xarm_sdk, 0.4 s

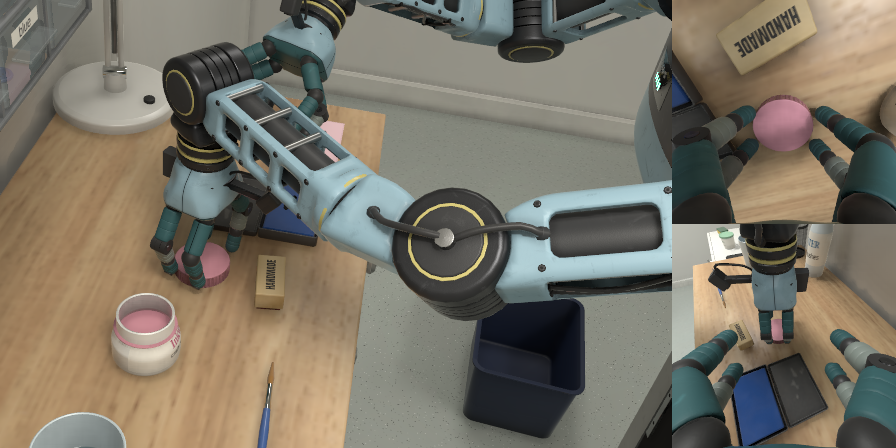R 535 -76 135, 32 78 -53, 93 -37 0, 85, tips 19 -51 131, 19 51 131, -19 50 131, -19 -51 131. L 569 44 26, 0 0 -100, 34 94 0, 54, tips 19 36 131, 19 -34 131, -19 -34 131, -19 34 131. Camera 422 755 691, 0 -77 -64, -99 -11 13
right.set_servo_cartesian([534.9, -76.2, 135.4, 179.9, -57.7, 68.0])
right.set_gripper_position(648)
right.move_thumb(19.0, -50.6, 131.2)
right.move_index(18.6, 50.8, 131.1)
right.move_middle(-18.6, 50.3, 130.7)
right.move_ring(-18.6, -50.7, 131.3)
left.set_servo_cartesian([568.9, 44.1, 26.5, -180.0, 0.0, 160.0])
left.set_gripper_position(411)
left.move_thumb(18.7, 36.2, 130.8)
left.move_index(18.6, -34.0, 131.0)
left.move_middle(-18.6, -33.9, 131.0)
left.move_ring(-18.6, 34.0, 131.1)

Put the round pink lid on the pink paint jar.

right.set_servo_cartesian([534.7, -76.5, 135.5, 179.9, -57.7, 68.1])
right.set_gripper_position(653)
right.move_thumb(19.0, -50.8, 131.1)
right.move_index(18.6, 51.2, 131.1)
right.move_middle(-18.6, 50.7, 130.7)
right.move_ring(-18.6, -51.1, 131.2)
left.set_servo_cartesian([569.4, 45.2, 17.7, -180.0, 0.1, 160.0])
left.set_gripper_position(428)
left.move_thumb(18.8, 34.0, 131.0)
left.move_index(18.6, -33.4, 131.1)
left.move_middle(-18.6, -33.4, 131.1)
left.move_ring(-18.6, 33.4, 131.2)
